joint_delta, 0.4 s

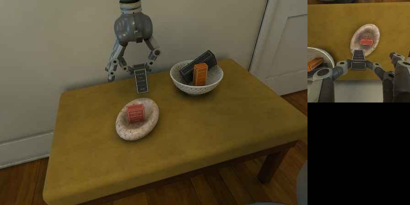R joints -20 49 6 80 -22 58 -74, 659 257 220, 2 0 -100, 7 100 0, 36, tips 0 -32 175, 30 96 176, 0 28 178, -30 103 173. Torso joints 564. Camera 77 337 543, 75 -15 -64, -26 -96 -7

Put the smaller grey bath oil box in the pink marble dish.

R479518500490500489530485t500514496i500501500m500477492r500506496
